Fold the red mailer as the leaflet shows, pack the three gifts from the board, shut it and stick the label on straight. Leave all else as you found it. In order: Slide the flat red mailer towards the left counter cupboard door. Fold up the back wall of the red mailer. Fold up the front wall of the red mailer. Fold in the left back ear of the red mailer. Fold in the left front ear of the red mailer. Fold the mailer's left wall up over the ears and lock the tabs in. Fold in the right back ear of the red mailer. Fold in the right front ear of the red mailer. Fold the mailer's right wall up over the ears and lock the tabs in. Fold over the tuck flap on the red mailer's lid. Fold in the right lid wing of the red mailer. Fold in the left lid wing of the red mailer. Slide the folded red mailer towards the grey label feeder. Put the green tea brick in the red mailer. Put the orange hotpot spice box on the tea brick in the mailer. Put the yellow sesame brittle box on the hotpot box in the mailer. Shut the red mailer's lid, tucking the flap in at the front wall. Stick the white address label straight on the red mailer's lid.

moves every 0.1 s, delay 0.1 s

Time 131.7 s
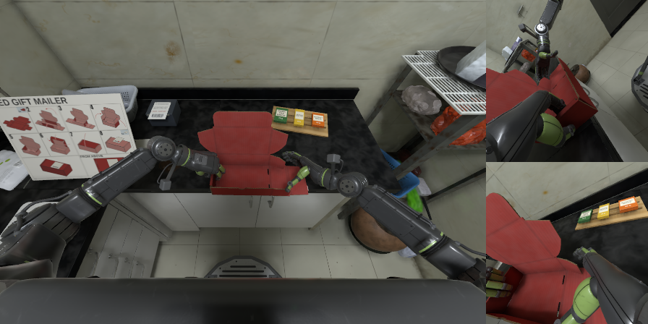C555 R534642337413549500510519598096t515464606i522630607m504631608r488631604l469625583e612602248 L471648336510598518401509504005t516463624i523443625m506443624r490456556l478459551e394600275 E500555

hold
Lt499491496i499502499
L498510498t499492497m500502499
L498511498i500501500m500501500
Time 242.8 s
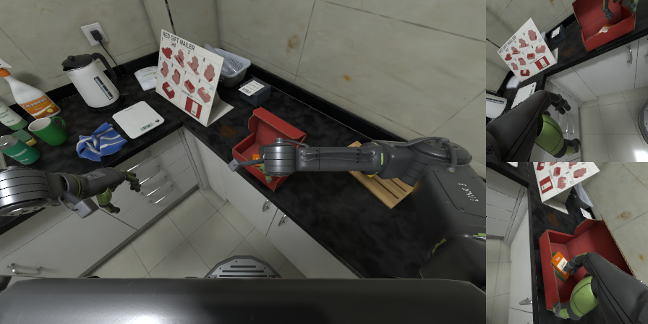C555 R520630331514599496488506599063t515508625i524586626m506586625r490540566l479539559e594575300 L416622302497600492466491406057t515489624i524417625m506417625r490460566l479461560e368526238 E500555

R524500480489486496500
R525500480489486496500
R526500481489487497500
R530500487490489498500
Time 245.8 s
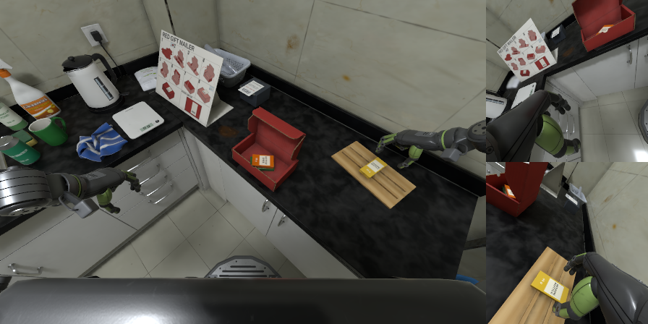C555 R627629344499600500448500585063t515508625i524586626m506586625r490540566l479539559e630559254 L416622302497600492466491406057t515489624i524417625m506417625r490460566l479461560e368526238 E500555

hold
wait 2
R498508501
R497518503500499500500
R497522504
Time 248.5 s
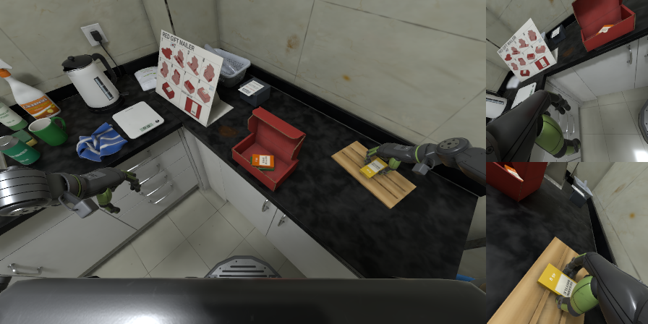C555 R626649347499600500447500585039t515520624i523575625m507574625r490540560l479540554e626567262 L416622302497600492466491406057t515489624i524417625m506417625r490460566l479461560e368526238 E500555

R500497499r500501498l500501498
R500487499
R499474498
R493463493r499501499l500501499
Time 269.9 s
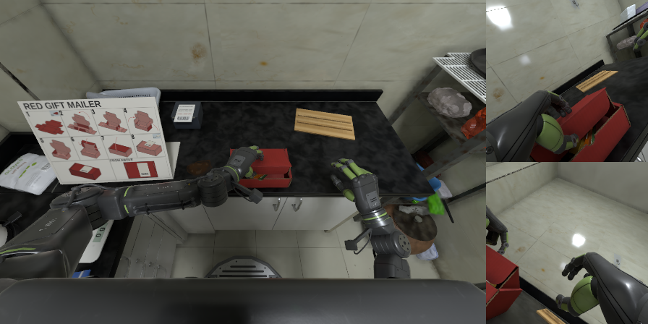C555 R570622324468537587487407535036t515521624i524572625m506573625r490540566l479539559e565623206 L510632334539584539469552420041t515481625i524426626m507425625r490460566l478461560e408603285 E500555

hold
hold
L500503499502500501500t498497499m499503500
L502504496503500503500t498500499i500499500m499500500
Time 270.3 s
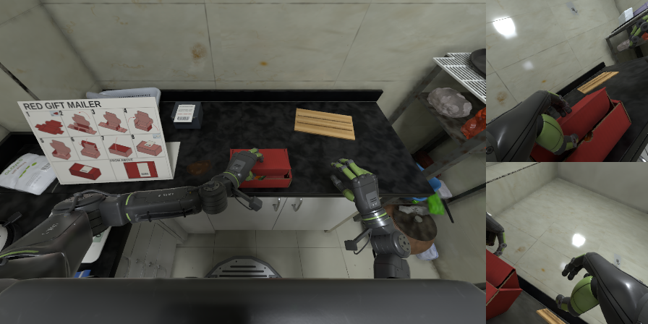C555 R570622324468537587487407535036t515521624i524572625m506573625r490540566l479539559e565623206 L510632334538583541469554422041t515481624i524425626m506425625r490460566l478461560e408604284 E500555

L501504495500501504500
L500503496496502505500t499503499i500497499m500498499
L499503497493502506500t500505500i500498499m500498499
L499503496493502507500t500509500i500497499m501497499
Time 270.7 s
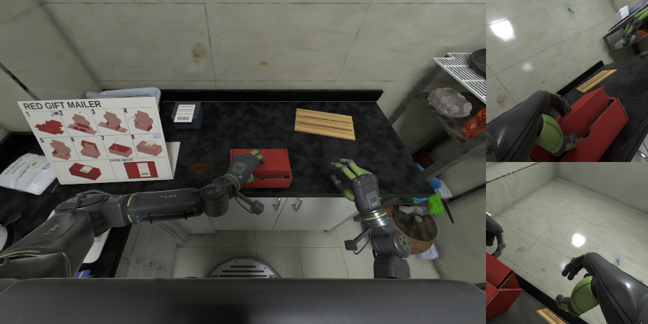C555 R570622324468537587487407535036t515521624i524572625m506573625r490540566l479539559e565623206 L510633333534585540464551422043t514479623i524422625m505421625r490460566l478461560e409603286 E500555

L499504495492502508500t499510501i500497500
L499505495492502508500t499514501i500496500m501497500
L499506495492502509500t499516501
L498507494491502509500t499519501i500497501m501498501
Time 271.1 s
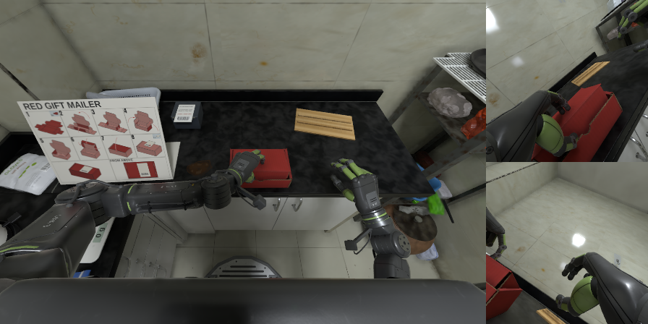C555 R570622324468537587487407535036t515521624i524572625m506573625r490540566l479539559e565623206 L510634332526592531458539418048t516479623i524417625m506416625r490460566l478461560e410599291 E500555

L498510494490501511500t498521501
L499513496491501513500t498521500
L500511498495501509500t500507500i500501500m500502500e511494510
L499507499t501494500i500501500
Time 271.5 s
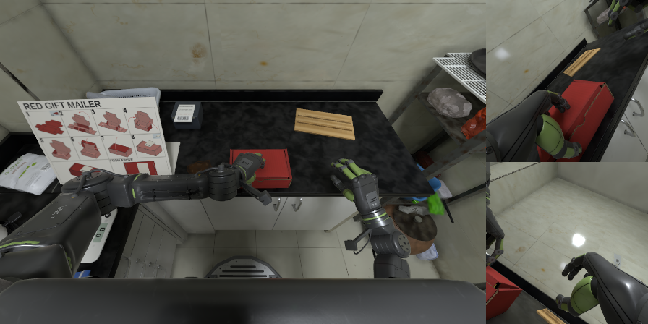C555 R570622324468537587487407535036t515521624i524572625m506573625r490540566l479539559e565623206 L509638330512597519452522415072t514500624i524414626m507413625r490460566l478461560e415596296 E500555

L499504499t501491501i500501500m499503500
Lt501493500i500501500m499504500
hold
Lm500505500
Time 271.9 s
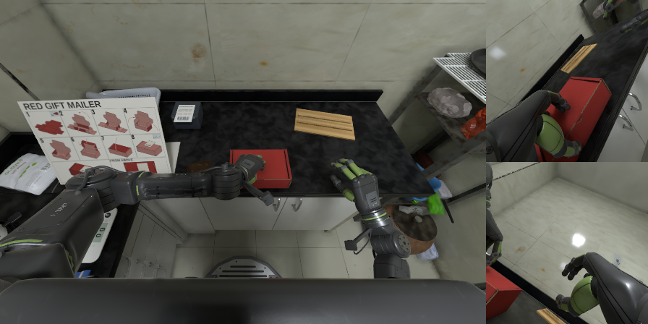C555 R570622324468537587487407535036t515521624i524572625m506573625r490540566l479539559e565623206 L509639330511598519452522415061t515490624i524415626m506413625r490460566l478461560e415596296 E500555

Lm500506500
L498504500
L498507499m500506500
L498509499m500506500
L498511499
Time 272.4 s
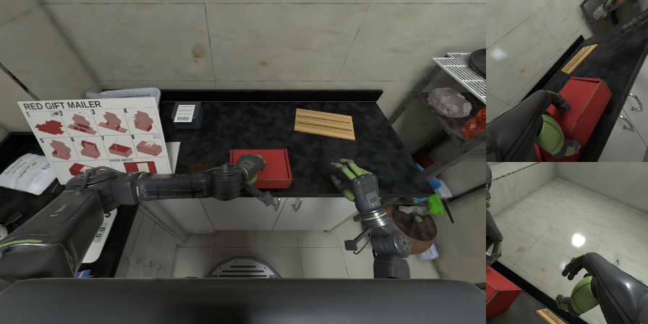C555 R570622324468537587487407535036t515521624i524572625m506573625r490540566l479539559e565623206 L509639330511597520452523416061t515490624i524416625m506414625r490460566l478461560e415596296 E500555

Lm500507500
hold
hold
R488486508498502499500e517495495 L498501499m500508501
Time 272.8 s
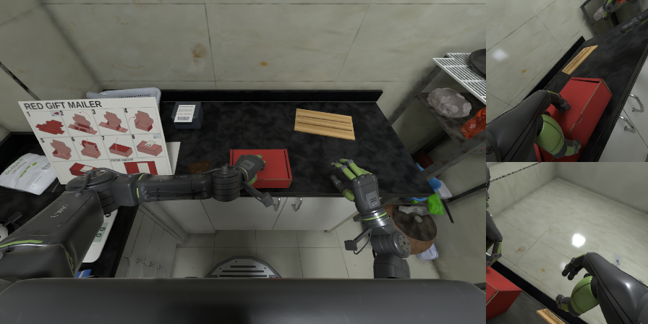C555 R570622324468537587487407535036t515521624i524572625m506573625r490540566l479539559e565623206 L509639330512597521452524416061t515490624i524416625m506414624r490460566l478461560e415597295 E500555

R476473515495504499500 L498491499
R468474516494504499500 L499482499
R466480515494504498500 L498475499499501501500t500494500i500506500m500507500
R463486515495504499500 L488473498497505503500t500489500i500512500m500506500e488478509
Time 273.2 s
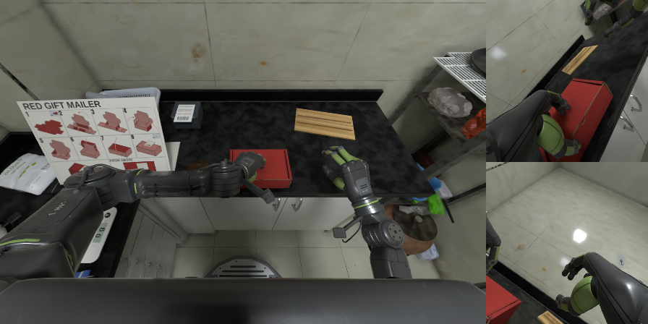C555 R558613330474545585487411543036t515521624i524572625m506573625r490540566l479539559e578619206 L509633329510598518451521415054t515489624i524417626m506423625r490460566l478461560e415593297 E500555

R461490516495504499500 L479472497495510504500t500498500i500501500m500502500e476468508
R459495516495505499500e560482553 L473472495494513505500t501486498i499506499m500508498r500500498l501500498
R460498516494506498500e528495556 L472474492494514505500t500497500i500504500m500501500r501500500l501500500
R459498517493506498500e499509553 L471479486494514505500t500497500r500500501
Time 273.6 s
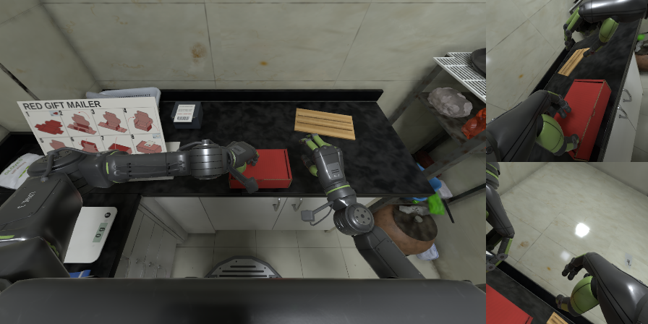C555 R541610338481551584489414550036t515521624i524572625m506573625r490540566l479539559e599614225 L498622327505599510436511424034t516477624i523426625m506430625r490460565l479461559e403579298 E500555

R459497516493505498500e484514549 L469485480494514505500t500489498i500507499m500505499r500500499l500500499
R471498509495502498500e484511531 L469489476494514505500t499501500i500501500m500499500r499500500l499500500
R488498502e493504512 L470492474494514506500i500499500l500500501
R499499499500500500500e499500502 L471494472494514506500r500500501l500500501
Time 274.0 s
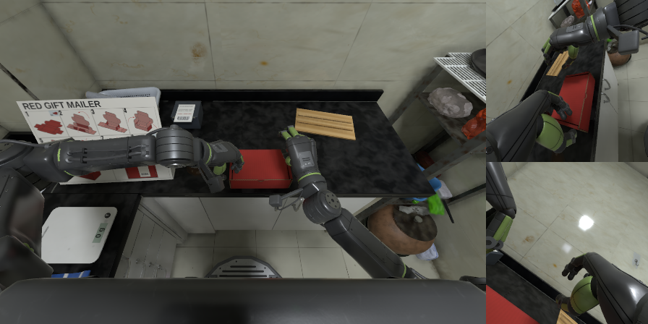C555 R530609343486558580489418557036t515521624i524572625m506573625r490540566l479539559e595618239 L485617317499600501421499439033t515477624i523429625m506429625r490460566l478461560e391569292 E500555

L473494473494513506500
L482495482496509504500
L493498493
hold
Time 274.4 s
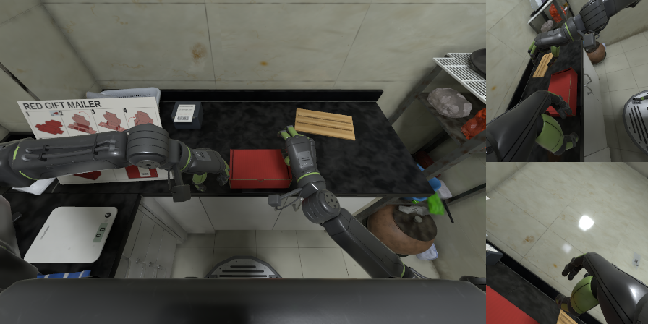C555 R530609343486557581490418556036t515521624i524572625m506573625r490540566l479539559e595618239 L477615310493600496414492450037t514479624i524428625m506427625r490460566l478461560e384565287 E500555

hold
R500499499
hold
hold
L501500499
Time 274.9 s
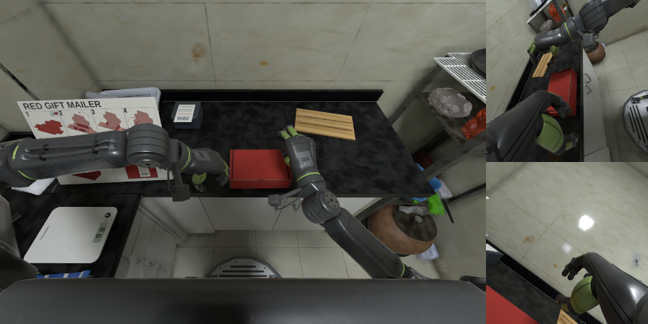C555 R529609343486557581490418556036t515521624i524572625m506573625r490540566l479539559e594618239 L477615310493600496414492449037t514479624i524428625m506427625r490460566l478461560e384565287 E500555

hold
hold
hold
B500500502
B501499511
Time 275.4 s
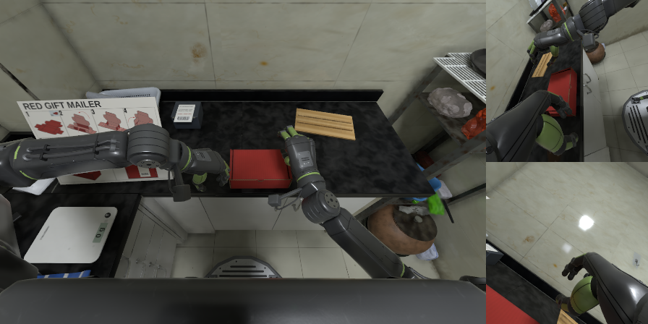C555 R529609343486557581490418556036t515521624i524572625m506573625r490540566l479539559e594618239 L477616310493600496414492449037t514479624i524428625m506427625r490460566l478461560e385565287 E500555

B504499525
B506498540
B507498551
B509497561
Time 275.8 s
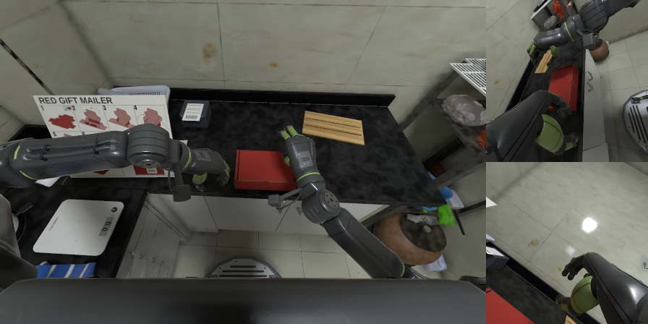C555 R529609343486557581490418556036t515521624i524572625m506573625r490540566l479539559e594618242 L477616310493600496414492449037t514479624i524428625m506427625r490460566l478461560e383565286 E500555

B510497568
B510497572
B510497573
B510497570
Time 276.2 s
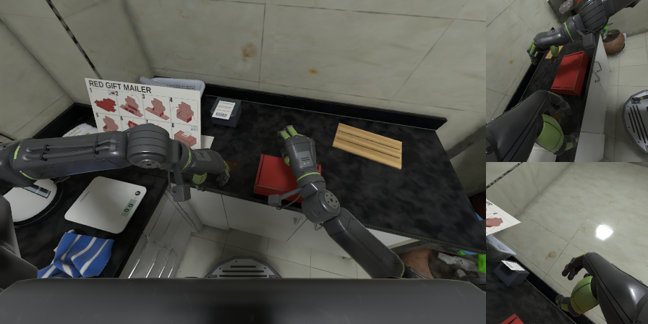C555 R529609343486557581490418556036t515521624i524572625m506573625r490540566l479539559e594618242 L477616310493600496414492449037t514479624i524428625m506427625r490460566l478461560e383565285 E500555

B509497565
B508498556
B506498544
B505498531
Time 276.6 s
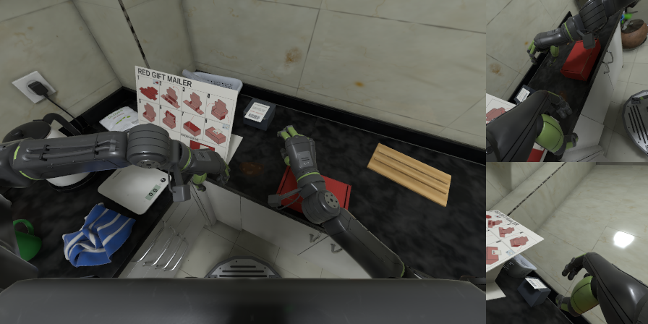C555 R529609343486557581490418556036t515521624i524572625m506573625r490540566l479539559e594618240 L477616310493600496414492449037t514479624i524428625m506427625r490460566l478461560e384565286 E500555

B502499516
hold
hold
hold
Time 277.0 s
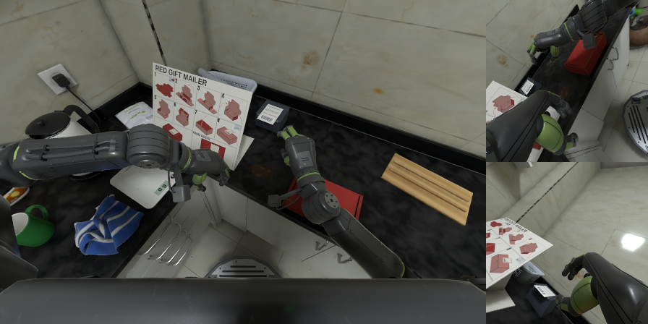C555 R529609343486557581490418556036t515521624i524572625m506573625r490540566l479539559e594618239 L477616310493600496414492449037t514479624i524428625m506427625r490460566l478461560e385565287 E500555

hold
hold
R500507516499500500500
R499515531498500500500
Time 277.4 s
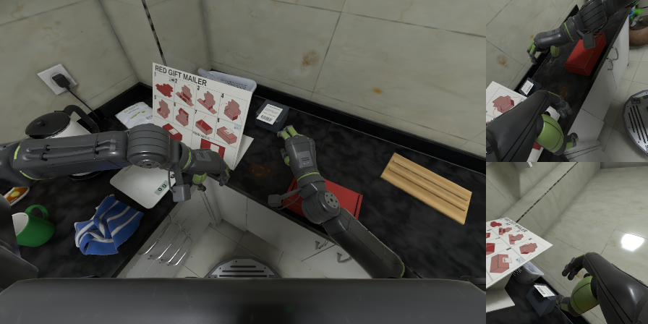C555 R529610344486557581490418556036t515521624i524572625m506573625r490540566l479539559e594619241 L477616310493600496414492449037t514479624i524428625m506427625r490460566l478461560e385565288 E500555

R498518538498500500500
R499518538498500500500e486504525
R499518537498500499500e485503524
R499518536498500499500e485502524
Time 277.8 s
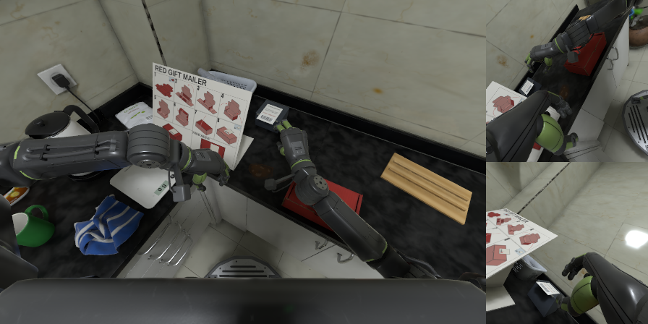C555 R529618360486560579489420559036t515521624i524572625m506573625r490540566l479539559e588620252 L477616310493600496414492449037t514479624i524428625m506427625r490460566l478461560e385565287 E500555

R499519535498500500500
R500521535498500500500
R500521536498501500500
R499519533498501500500
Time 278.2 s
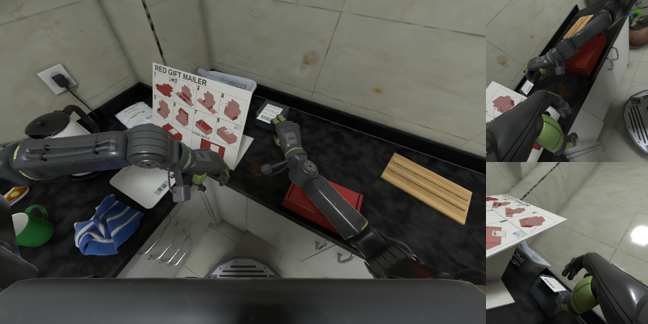C555 R528628376486563577489422562036t515521624i524572625m506573625r490540566l479539559e580620262 L477616310493600496414492449037t514479624i524428625m506427625r490460566l478461560e385565287 E500555

R499511519
R500503505
hold
hold
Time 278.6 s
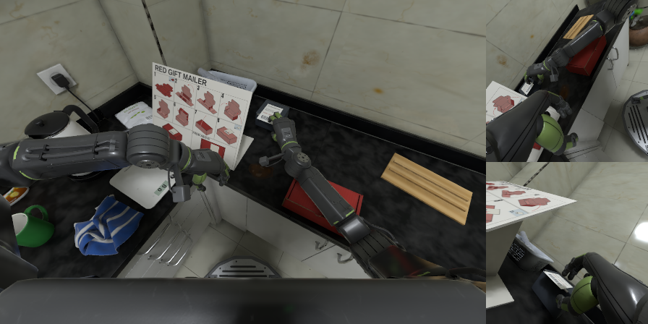C555 R528632383486564576489423563036t515521624i524572625m506573625r490540566l479539559e577620266 L477616309493600496414492449037t514479624i524428625m506427625r490460566l478461560e385565287 E500555

hold
hold
R501499500
R502499500
hold
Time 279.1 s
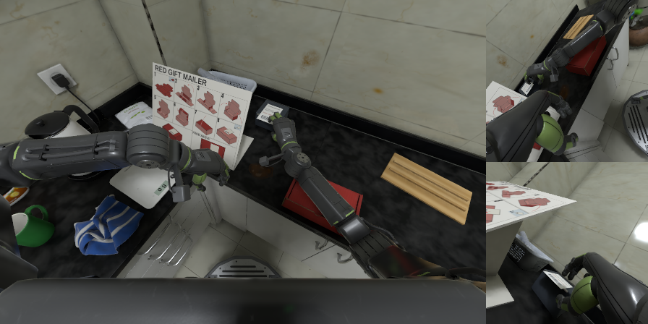C555 R528632383486564576489423563036t515521624i524572625m506573625r490540566l479539559e577620266 L477616310493600496414492449037t514479624i524428625m506427625r490460566l478461560e385565287 E500555

hold
hold
hold
Re512492508
R500499499e520485513
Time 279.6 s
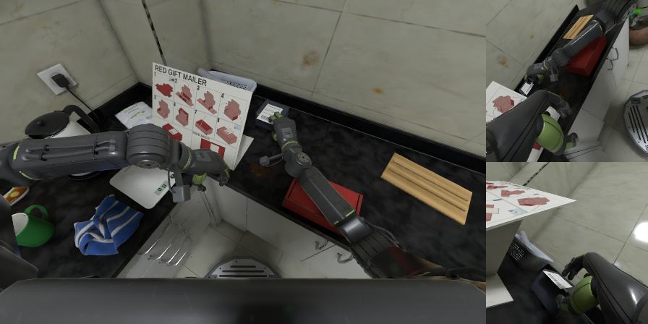C555 R528632383487564576489423563036t515521624i524572625m506573625r490540566l479539559e579619267 L477616310493600496414492449037t514479624i524428625m506427625r490460566l478461560e385565287 E500555

Re521483515
R501500499499500500500e519483515
Re518482516
Re517480517
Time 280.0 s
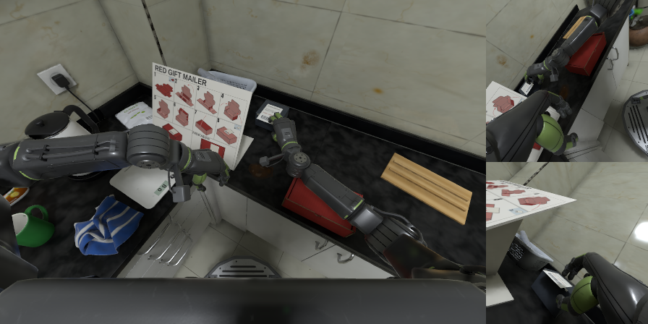C555 R528633383487564575489423563036t515521624i524572625m506573625r490540566l479539559e587612273 L477616310493600496414492449037t514479624i524428625m506427625r490460566l478461560e385565287 E500555

Re515479518
R500499499e513478518
Re508483514
hold
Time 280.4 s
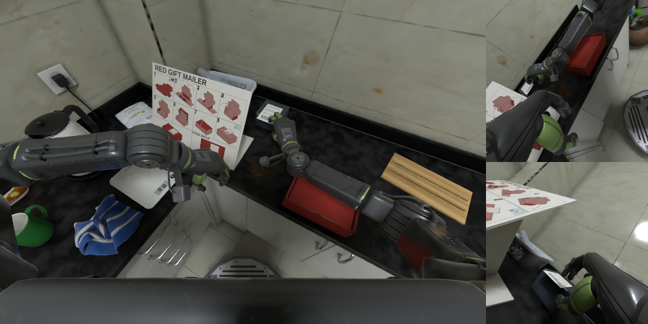C555 R528632383487564576489423563036t515521624i524572625m506573625r490540566l479539559e593603280 L477616310493600496414492449037t514479624i524428625m506427625r490460566l478461560e385565287 E500555

hold
hold
R499502505
R497505512500499500500
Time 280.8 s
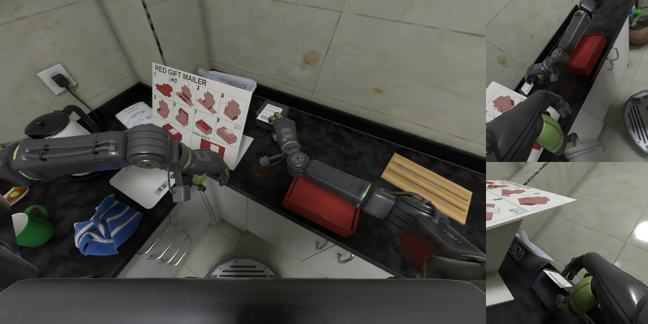C555 R528633384487564575489423563036t515521624i524572625m506573625r490540566l479539559e592603281 L477616310493600496414492449037t514479624i524428625m506427625r490460566l478461560e385565287 E500555

R495506515
R496505515
R497504516
R498503516
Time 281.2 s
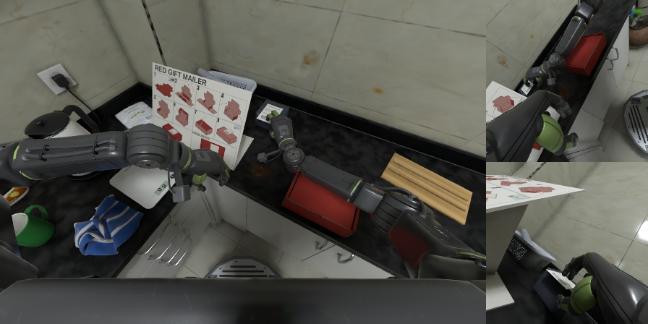C555 R526636391486564575488423563036t515521624i524572625m506573625r490540566l479539559e586604285 L477616310493600496414492449037t514479624i524428625m506427625r490460566l478461560e385565287 E500555

R499503516
R500502515
R500500509
hold
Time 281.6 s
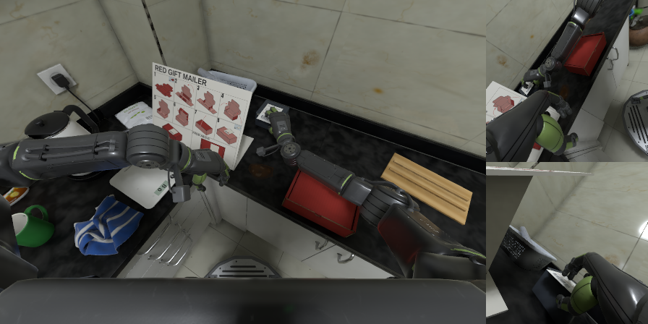C555 R526637397486564575488424563036t515521624i524572625m506573625r490540566l479539559e582603288 L477616309493600496414492449037t514479624i524428625m506427625r490460566l478461560e385565287 E500555

hold
Rt500505500i500495500m500496500
hold
Rt500505500i500495500m500496500
Rt500504500i500495500m500496500
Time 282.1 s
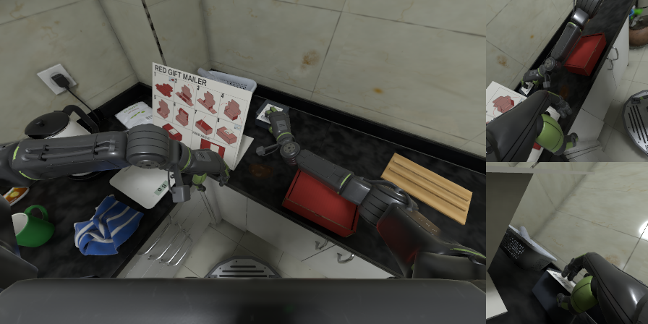C555 R526637397486564575488424563028t515525624i524568625m506569625r490540566l479539559e582603288 L477616309493600496414492449037t514479624i524428625m506427625r490460566l478461560e385565287 E500555

Rt500504500i500495500m500496500
Rt500504500i500495500m500496500
Rt500504500i500495500m500496500
Rt500504500i500495500m500496500
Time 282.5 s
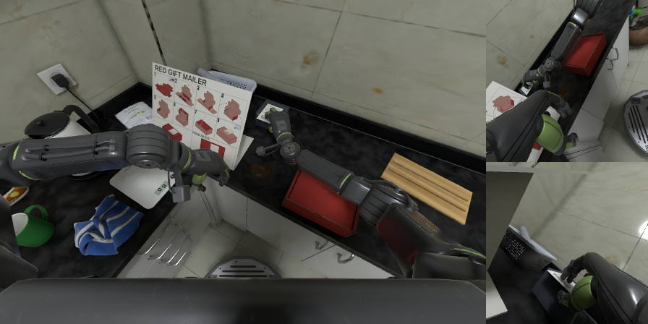C555 R526637397486564575488424563018t515530624i524562625m506564625r490540566l479539559e582603288 L477616309493600496414492449037t514479624i524428625m506427625r490460566l478461560e385565287 E500555

Rt500504500i500495500m500496500
Rt500504500i500495500m500496500
Rt500504500i499500500m500496500
Rt500504500i500501499m500496500
